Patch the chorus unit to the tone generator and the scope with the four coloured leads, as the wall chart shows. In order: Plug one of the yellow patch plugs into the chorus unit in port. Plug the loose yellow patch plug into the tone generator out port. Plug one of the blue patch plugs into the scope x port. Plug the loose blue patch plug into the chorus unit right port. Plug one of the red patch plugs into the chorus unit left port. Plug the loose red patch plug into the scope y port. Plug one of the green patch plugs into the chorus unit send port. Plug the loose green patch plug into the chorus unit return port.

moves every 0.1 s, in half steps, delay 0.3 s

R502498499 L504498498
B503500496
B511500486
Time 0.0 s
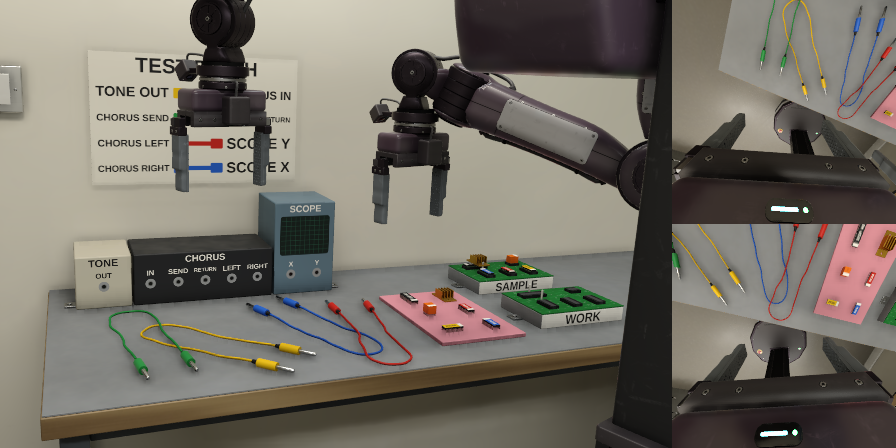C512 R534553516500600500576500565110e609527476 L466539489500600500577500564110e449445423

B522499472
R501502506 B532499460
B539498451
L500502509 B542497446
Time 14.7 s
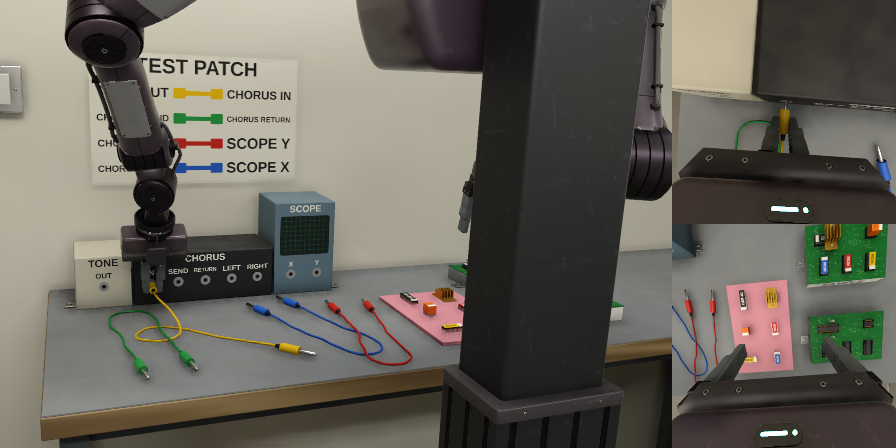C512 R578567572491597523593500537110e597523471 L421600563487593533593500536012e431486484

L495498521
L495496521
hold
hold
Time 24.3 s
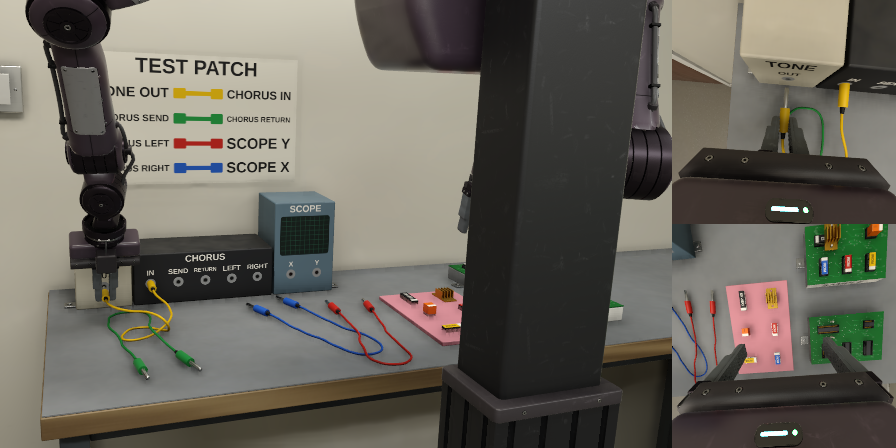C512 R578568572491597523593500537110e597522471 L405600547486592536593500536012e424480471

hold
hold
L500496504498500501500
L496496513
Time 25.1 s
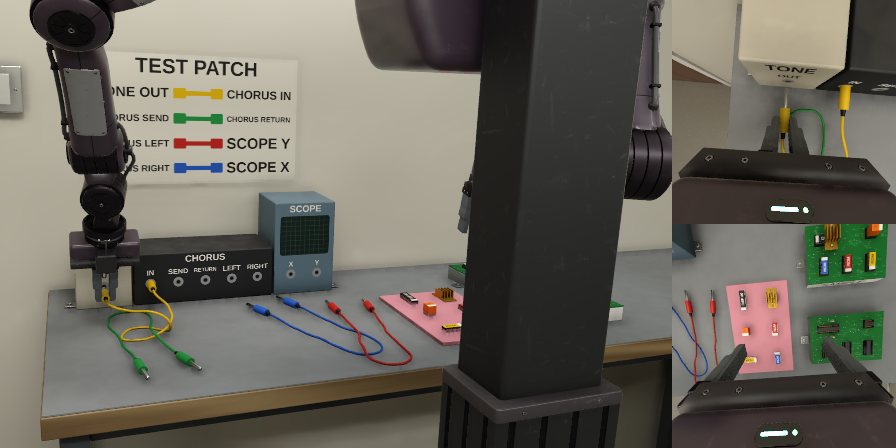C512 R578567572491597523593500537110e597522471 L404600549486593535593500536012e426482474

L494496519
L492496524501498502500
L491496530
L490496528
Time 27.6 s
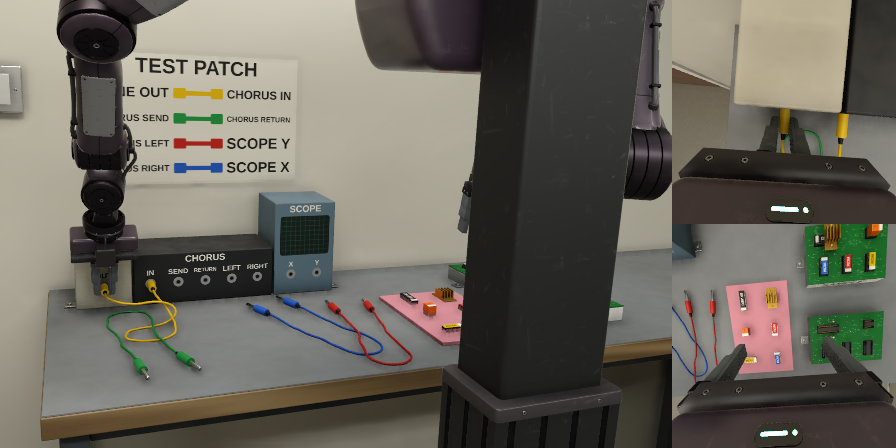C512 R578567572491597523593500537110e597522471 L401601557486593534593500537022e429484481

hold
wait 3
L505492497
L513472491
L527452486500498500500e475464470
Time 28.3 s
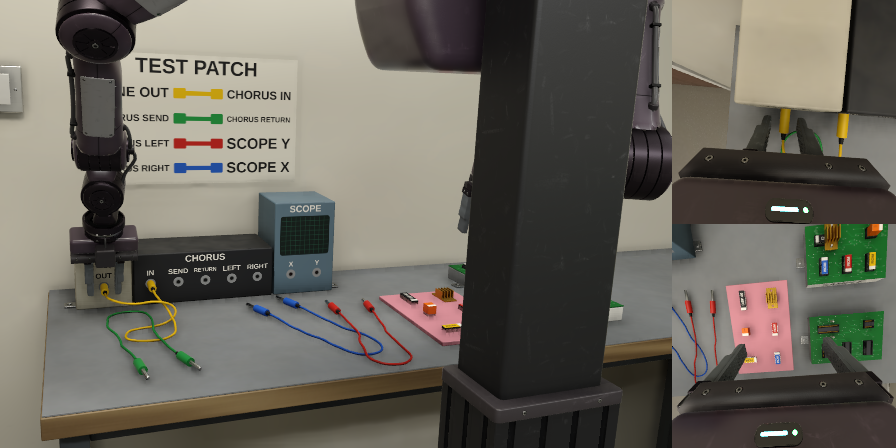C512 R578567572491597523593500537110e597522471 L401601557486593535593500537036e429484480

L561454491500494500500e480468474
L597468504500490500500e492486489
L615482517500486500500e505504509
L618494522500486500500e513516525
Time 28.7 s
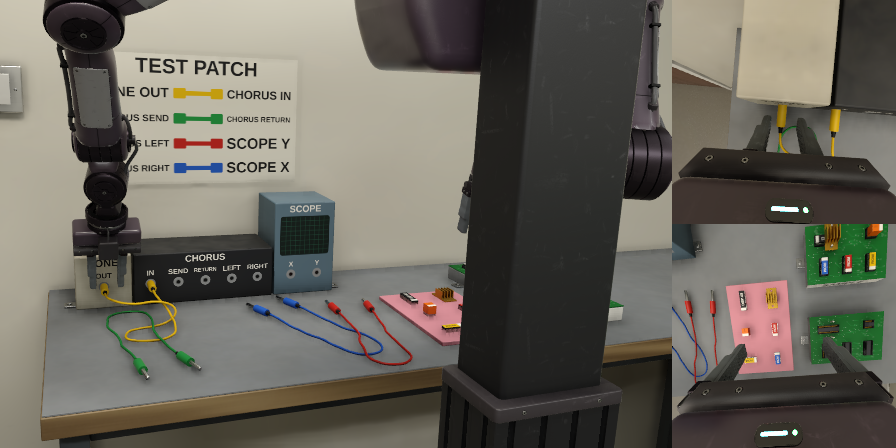C512 R578567572491597523593500537110e597522471 L405594556485593534592500538036e424479475

L620500523500484500500e519524533
L619500521502484499500e525528539
L619498521502484499500e532532544
L619496521500484500500e540536551
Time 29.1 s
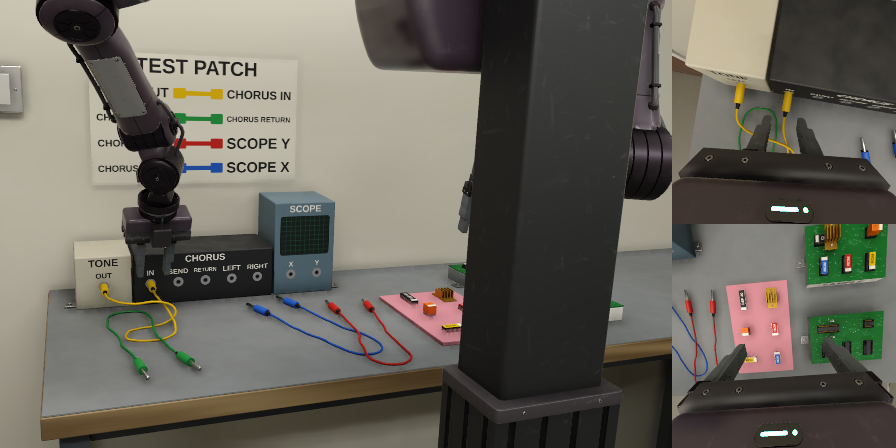C512 R578567572491597523593500537110e597523471 L426591559483593533589500546036e425480477

L619498521500484500500e548540554
L619498521500484500500e556540555
L619500521500484500500e565542556
L618500522500486500500e573542554
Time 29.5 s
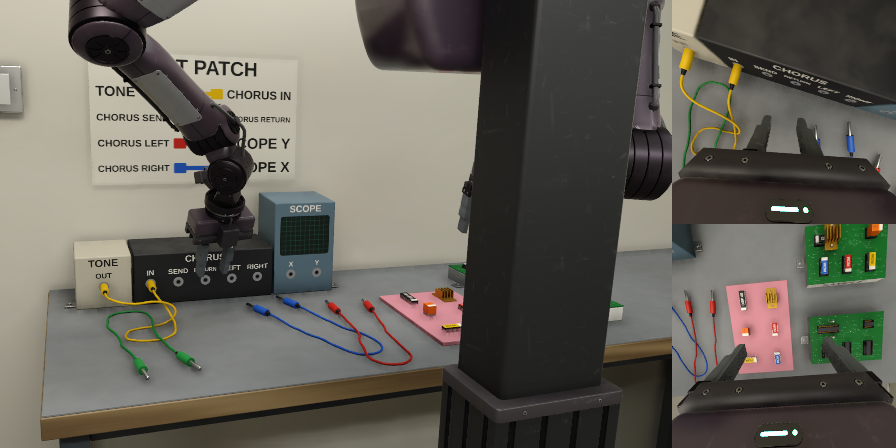C512 R578567572491597523593500537110e597523471 L456591564478593531582500558036e435489488

L604510518500488500500e573538545
L584520515501490502500e569532536
L549524508e547520521
L519522501e523508509
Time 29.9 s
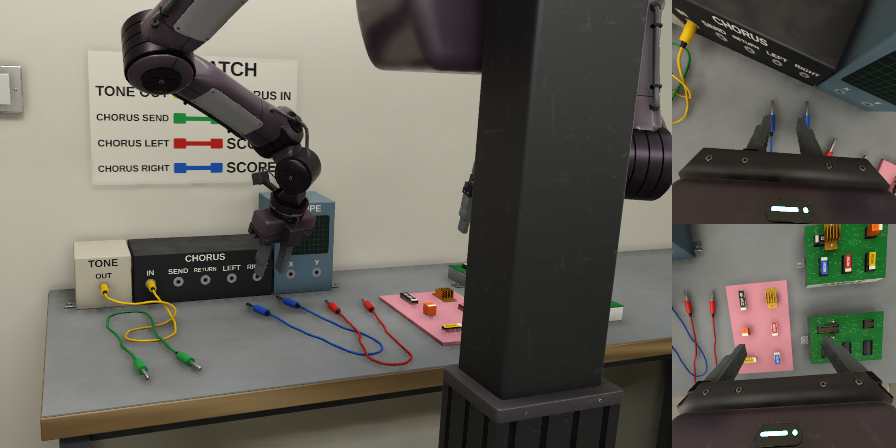C512 R578568572491597523593500537110e597523471 L481592569475593529574499567036e450497500

L503516496
L499508498
hold
hold
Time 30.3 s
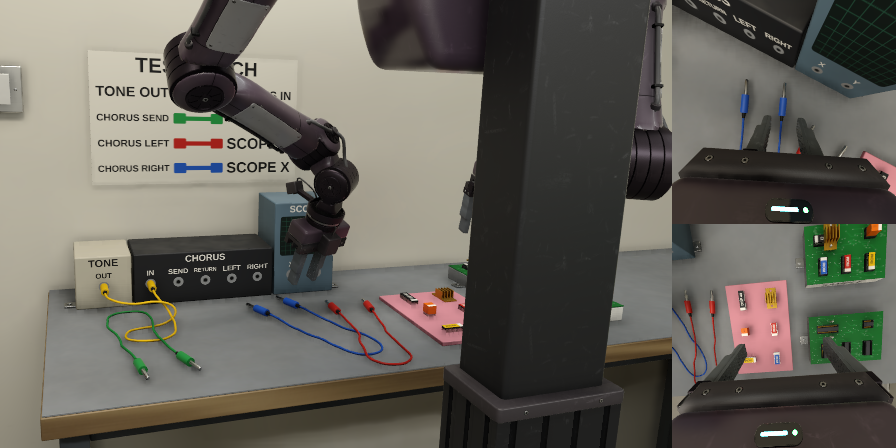C512 R579568572491597523593500537110e597522471 L491596571473592528572500569036e456500502

hold
hold
hold
L498498496
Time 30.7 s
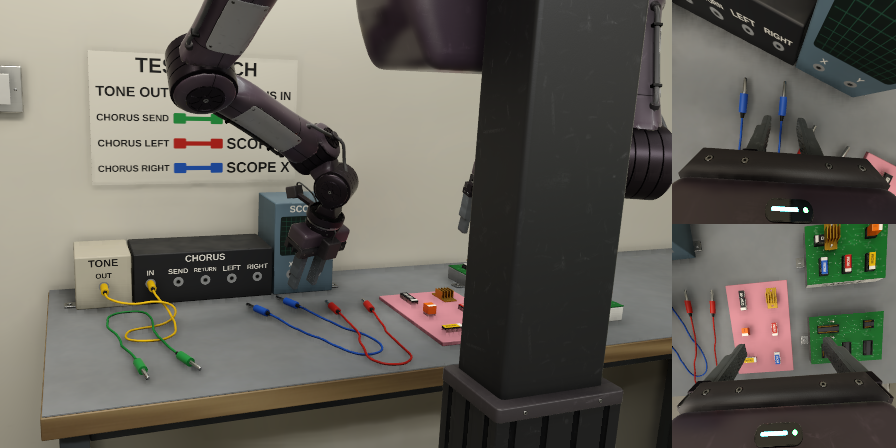C512 R578568572491597523593500537110e597522471 L490597571473592528572500569036e457501502

hold
hold
hold
L491516505499500498500
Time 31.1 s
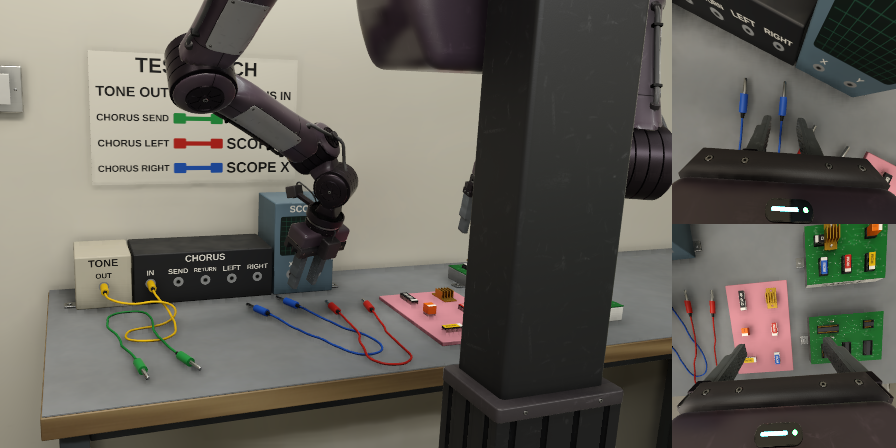C512 R578568572491597523593500537110e597522471 L490597571473592528572500569036e456500502

L485534510
L483544511499502498500
L487542509
L490530507
L495516503
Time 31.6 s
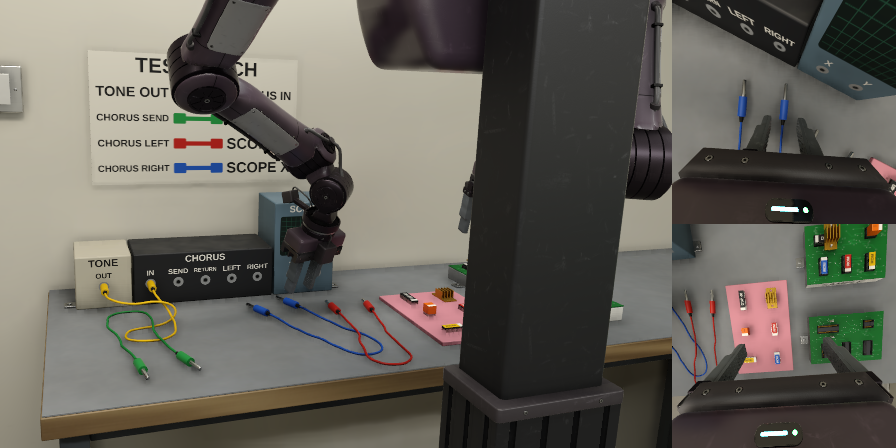C512 R578568572491597523593500537110e597522471 L488603573474593527572500569036e459501503

L498508501
L497504499
hold
hold
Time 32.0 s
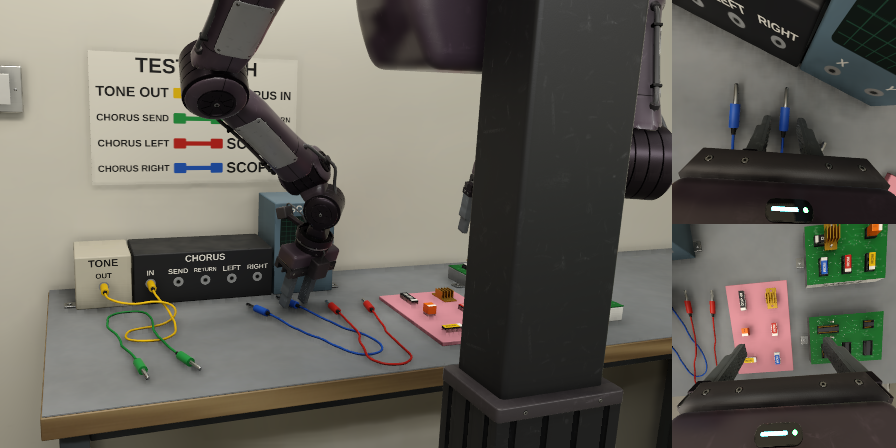C512 R578568572491597523593500537110e597522471 L486608574475593527573500569036e461502504

hold
L501498497500500500464
hold
hold
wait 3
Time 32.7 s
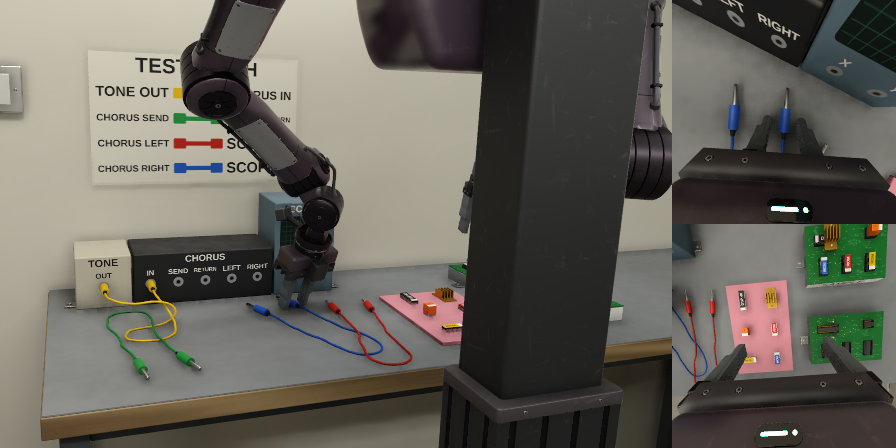C512 R578568572491597523593500537110e597522471 L486609574475593527573499569036e461502504

hold
hold
hold
hold
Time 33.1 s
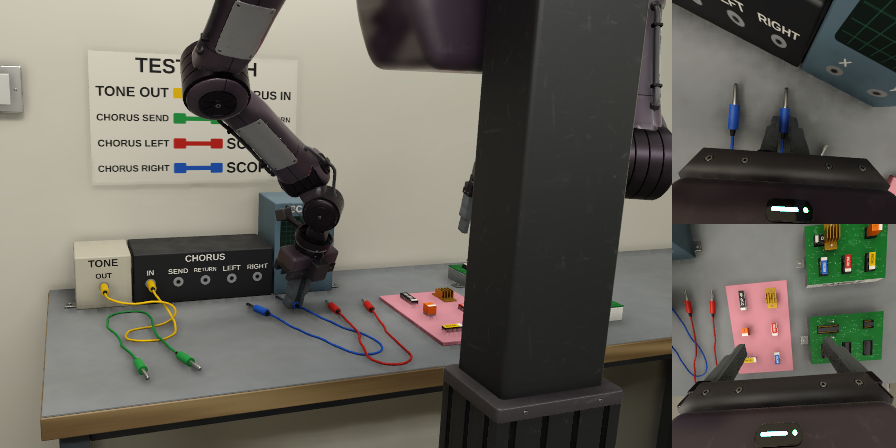C512 R578568572491597523593500537110e597522471 L486609574475593527573499569013e461502504

L500468500e487488505
L502436499500504500500e470478502
L505414502500524500500e453464500
L512416505500544500500
L515466517498548501500
L518524527498542501500
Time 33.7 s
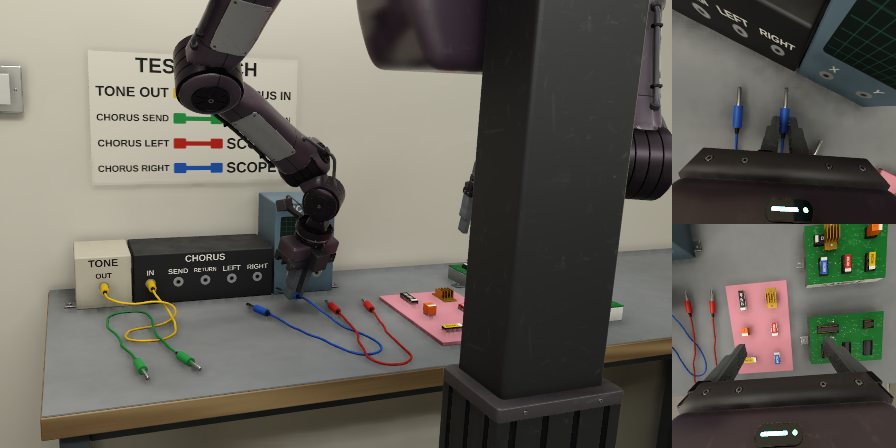C512 R578568572491597523593500537110e597522471 L487600575476593528575499566013e454498503

L512542523500526500500
L501530515
L498518505
L500508500
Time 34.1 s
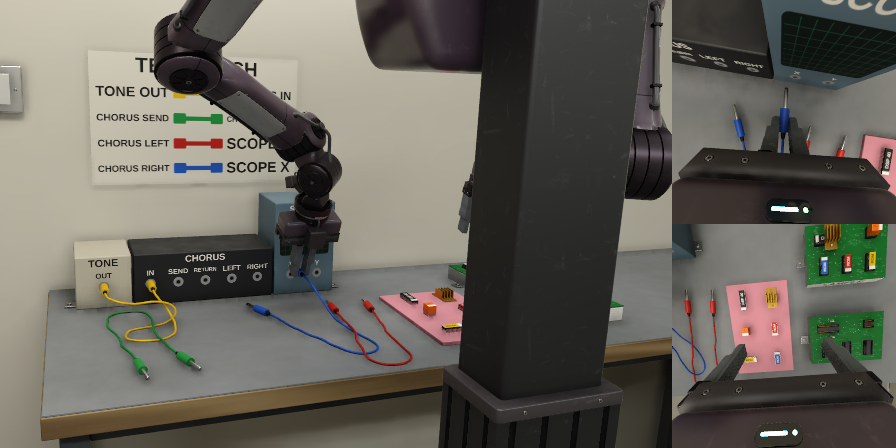C512 R578567572491597523593500537110e597522471 L490597579486593534592500538013e454495506

hold
hold
hold
L497498506
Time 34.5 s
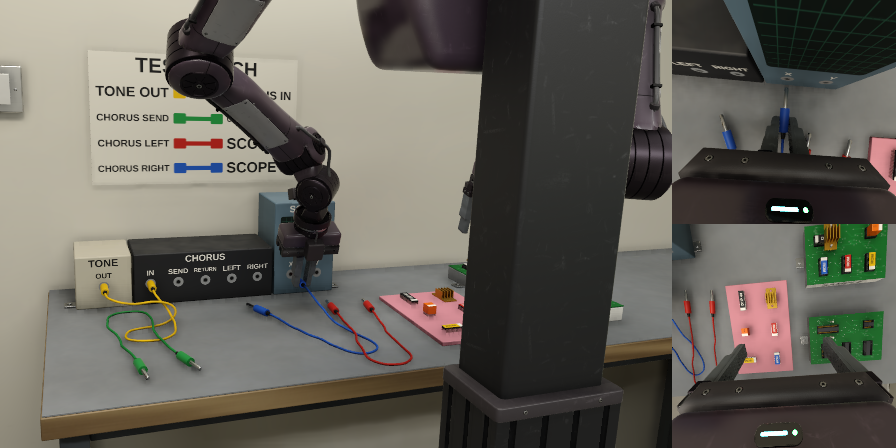C512 R578568572491597523593500537110e597522471 L489600581487593534593500537013e455496506

L493498513501500502500
L492498515
L493498517
L491498518
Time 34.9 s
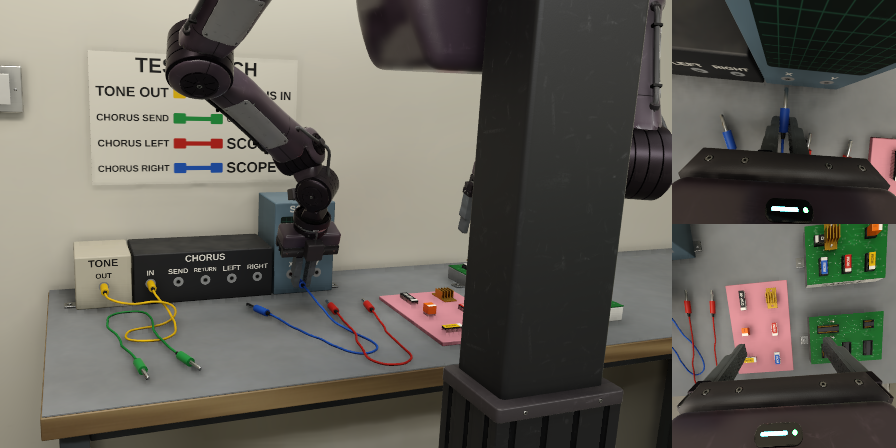C512 R578568572491597523593500537110e597522471 L489600582486593534593500537013e456496507

L490498519
L491498518e515494515
L491498521e515492517
L490496523
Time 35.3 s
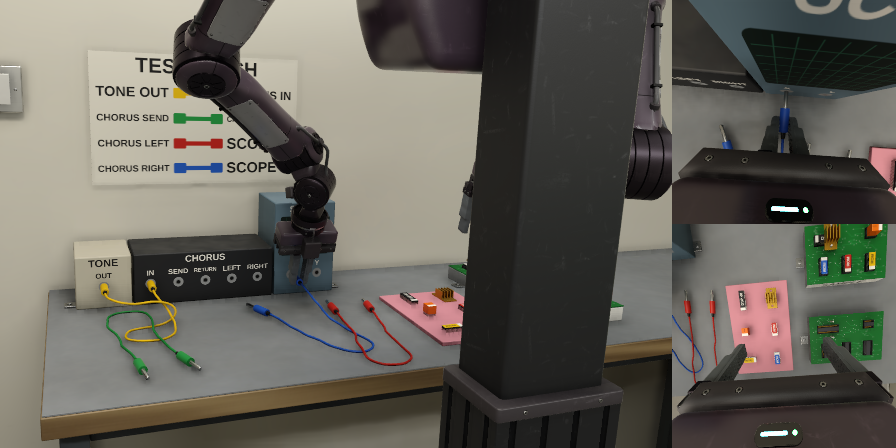C512 R578568572491597523593500537110e597522471 L488600585486593535593500537013e458495508

L489496526
L486496530
L486498530
L488498524
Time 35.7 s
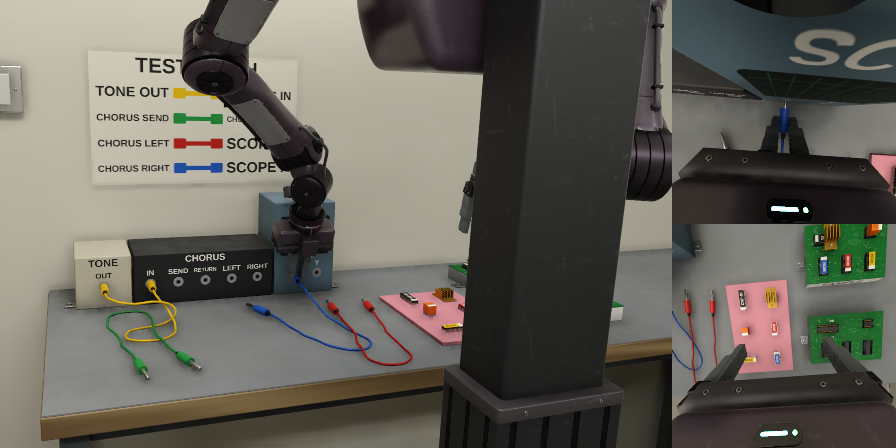C512 R579567572491597523593500537110e597523471 L486601588486593533593501536013e462495511

L489498522
hold
hold
hold
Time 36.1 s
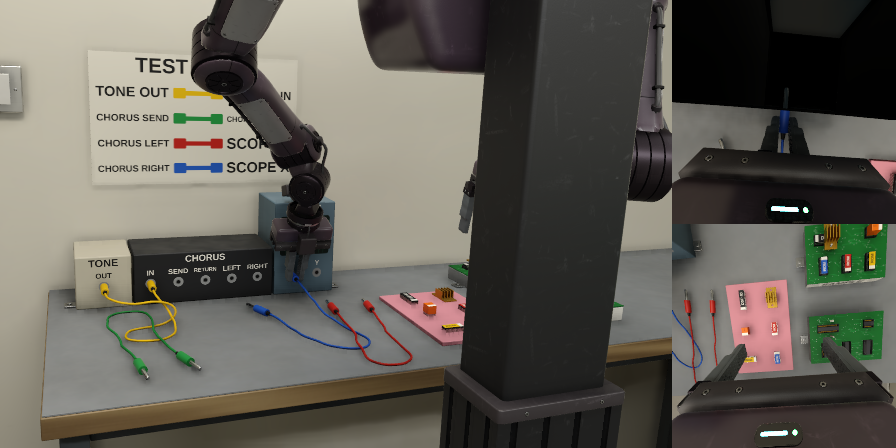C512 R578567572491597523593500537110e597523472 L485601590487594532593501536013e463494512

L496498509
L497498499
L499498498
hold
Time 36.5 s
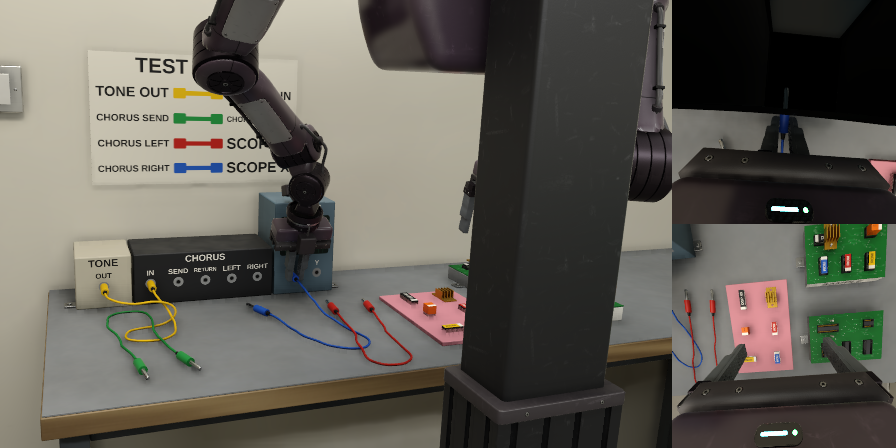C512 R579567572491597523593500537110e597523472 L485601590487594532593501536013e463495512

hold
hold
L499498498503500501523
hold
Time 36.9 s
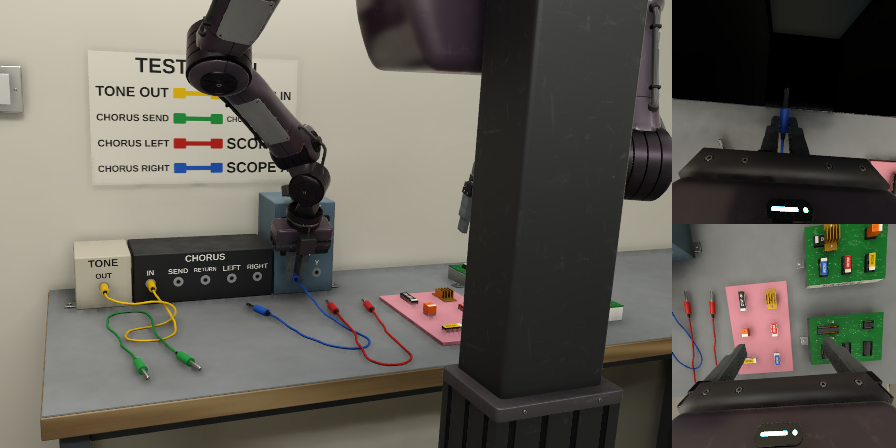C512 R578568573491597523593500537110e597523471 L485601591487593533593500537013e461495512

hold
L499498498503500501500
hold
hold
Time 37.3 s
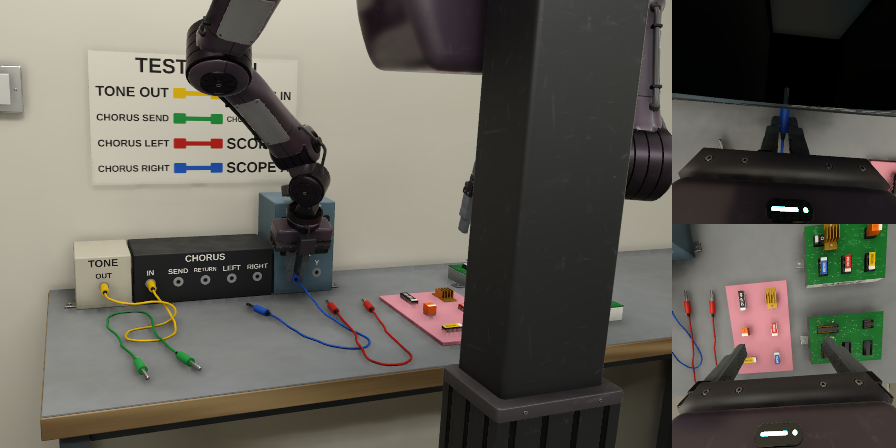C512 R578568572491597523593500537110e597523471 L485601591487593534593500537013e461495511

hold
hold
hold
hold
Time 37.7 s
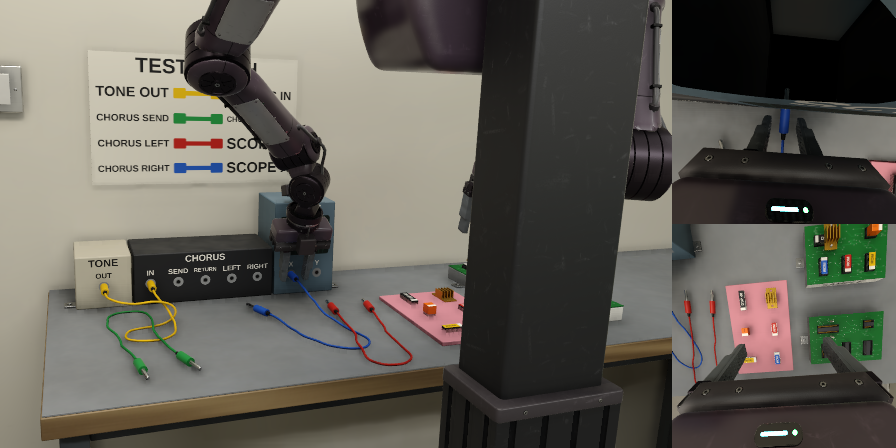C512 R578568572491597523593500537110e597523471 L485600591486593535593500537036e461495511

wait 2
L500494496
L502476486500498500500
L502458470500494500500
L492456441502482499500e449488470
L479466416503472501500
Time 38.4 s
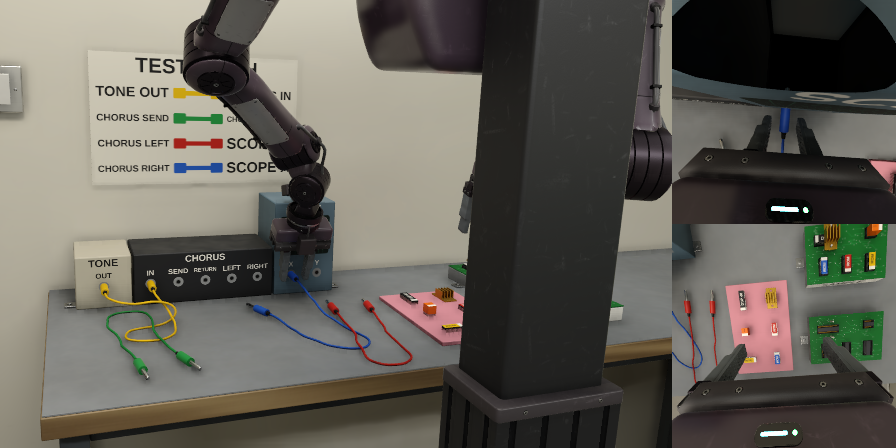C512 R578568572491597523593500537110e597523471 L485598589486593534593500537036e459494510

L468482399503464501500
L464500397502462499500
L470516412500468500500e471512452
L477526435500476500500
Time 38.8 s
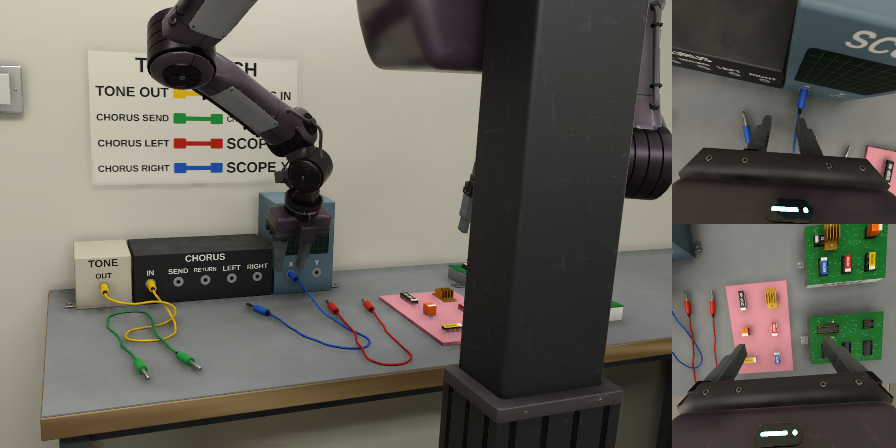C512 R578568572491597523593500537110e597522471 L483591576481592533586500551036e449493504

L488526464500486500500
L497520486
L500512496
L501508497
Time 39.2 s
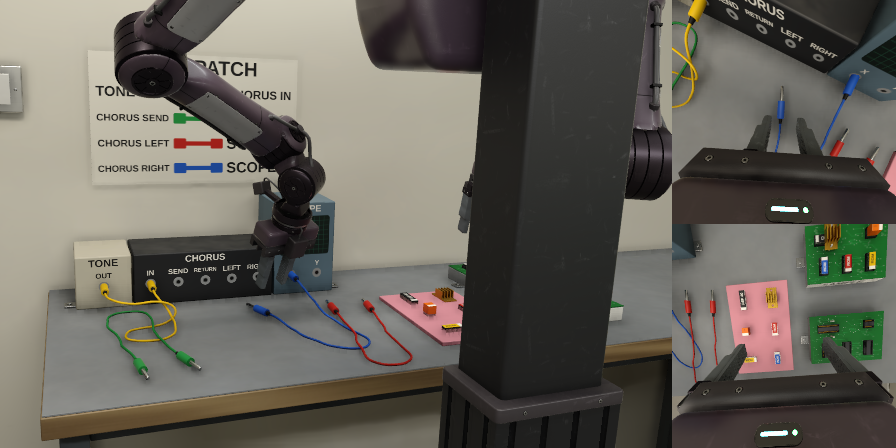C512 R578568572491597523593500537110e597522471 L476596559474592529573499569036e442496492

hold
hold
hold
hold
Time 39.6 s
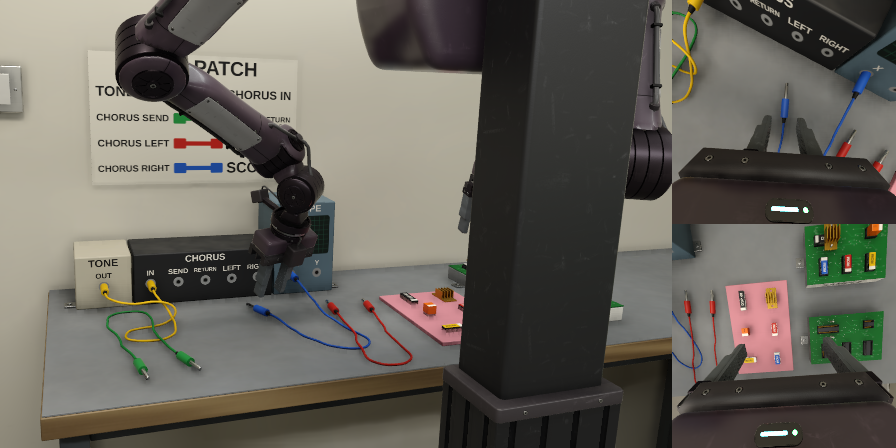C512 R578568572491597523593500537110e597522471 L476598558474592529573499569036e442496492

hold
L504498498
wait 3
L495524507498500501500
L488548515
L488548515
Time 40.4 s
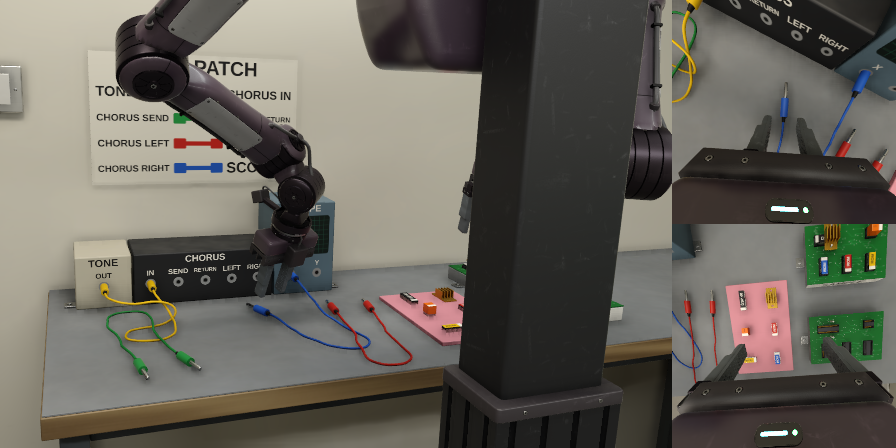C512 R578568572491597523593500537110e597522471 L476598558474592529573499569036e443496492

L490536512
L494522505e514502513
L498508501
L498500501500500500500
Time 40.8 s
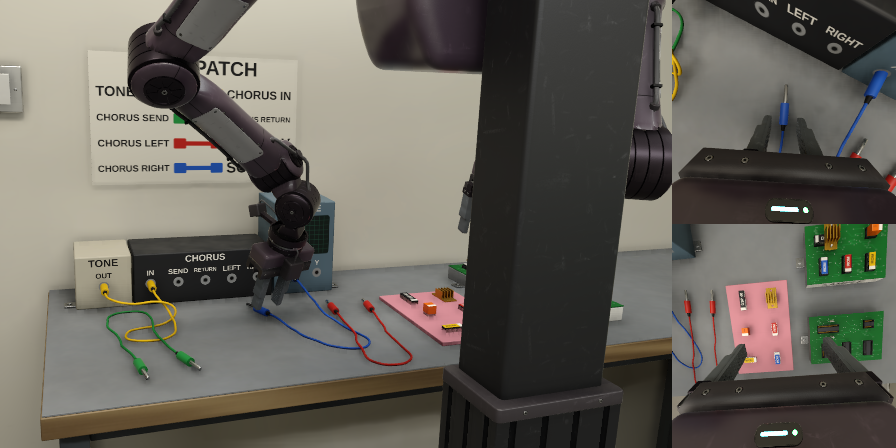C512 R578568572491597523593500537110e597522471 L474607561474592528573500569036e447499494

hold
hold
L501498497500500500465
hold
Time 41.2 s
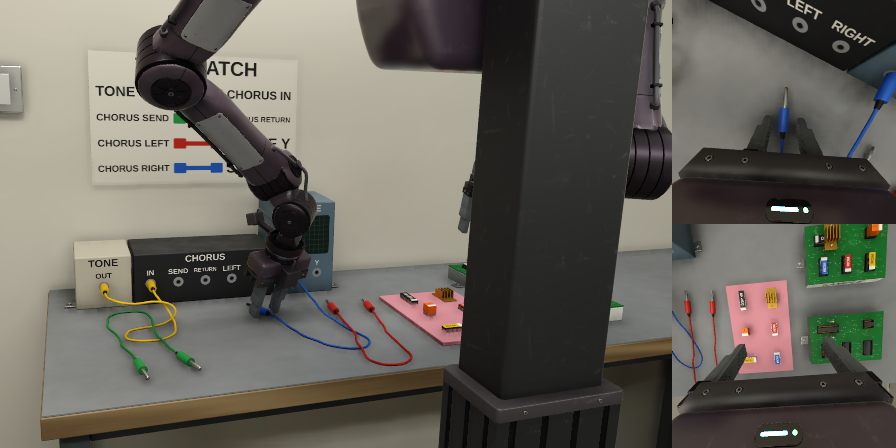C512 R578568572491597523593500537110e597522471 L473609562474592528573500569036e448499496

hold
hold
hold
hold
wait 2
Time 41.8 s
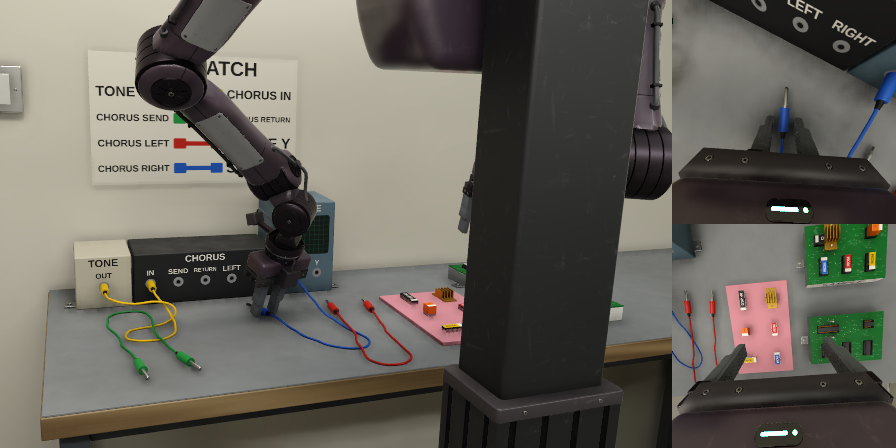C512 R578568572491597523593500537110e597522471 L473609562474593527573500569015e448499495

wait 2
L502468499
L501434502500504500500
L501412511500524500500
L505414522500544500500e459448503
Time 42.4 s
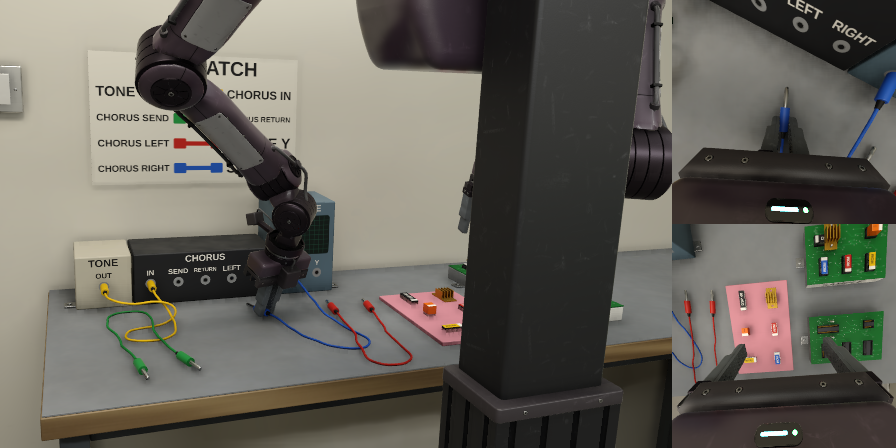C512 R578568572491597523593500537110e597522471 L473608562474593527573500569012e447499495

L503466541500548500500e484462522
L500528552500544500500e517490532
L499546541500526500500
L497532524
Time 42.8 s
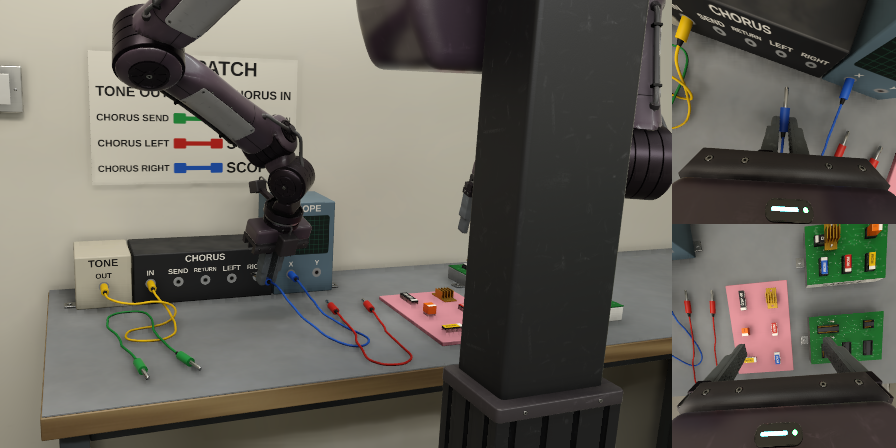C512 R578568572491597523593500537110e597522471 L474592565479592532584500555012e440491494

L498518505
L499508498
hold
L502498499500502500500
